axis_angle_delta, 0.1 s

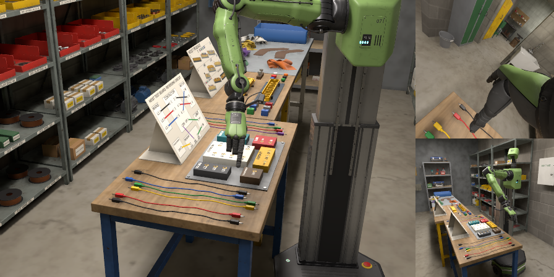R 442 -435 1031, 0 0 -100, 100 0 0, 72, tips 15 -12 123, 16 105 124, 6 44 74, -10 40 66. Base. Camera 1807 -428 1676, -92 -7 -40, -8 100 1

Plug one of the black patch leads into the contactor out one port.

position: -0.1 0.0 -1.2; gripper: 7.1; thumb: 0.0 0.0 0.0; index: 0.0 0.0 0.0; middle: 0.0 0.0 0.0; ring: 0.0 0.0 0.0
base: 0.0 0.0 0.0
